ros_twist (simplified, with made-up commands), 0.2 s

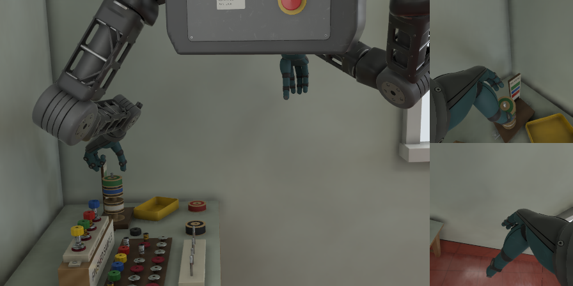R 525 74 367, 0 0 -100, 100 0 0, 96, tips 15 -12 123, 21 106 124, 4 106 125, -13 107 122. L 367 557 171, 41 -1 -91, -2 -100 0, 65, tips 15 -7 124, 24 -87 125, 6 -87 125, -10 -40 66. Base. Camera -1081 -275 591, 92 33 -21, 33 -94 -3

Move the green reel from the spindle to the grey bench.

right_twist: {linear: {x: 0.000, y: 0.000, z: 0.000}, angular: {x: 0.00, y: 0.00, z: 0.00}}
right_gripper: {position: 0.096}
right_thumb: {thumb_x: 0.000, thumb_y: 0.000, thumb_z: 0.000}
right_index: {index_x: 0.000, index_y: 0.000, index_z: 0.000}
right_middle: {middle_x: 0.000, middle_y: 0.000, middle_z: 0.000}
right_ring: {ring_x: 0.000, ring_y: 0.000, ring_z: 0.000}
left_twist: {linear: {x: 0.002, y: -0.005, z: -0.100}, angular: {x: 0.00, y: 0.00, z: 0.00}}
left_gripper: {position: 0.065}
left_thumb: {thumb_x: 0.000, thumb_y: 0.000, thumb_z: 0.000}
left_index: {index_x: 0.000, index_y: 0.000, index_z: 0.000}
left_middle: {middle_x: 0.000, middle_y: 0.000, middle_z: 0.000}
left_ring: {ring_x: 0.000, ring_y: 0.000, ring_z: 0.000}
cmd_vel: {linear: {x: 0.000, y: 0.000}, angular: {z: 0.00}}
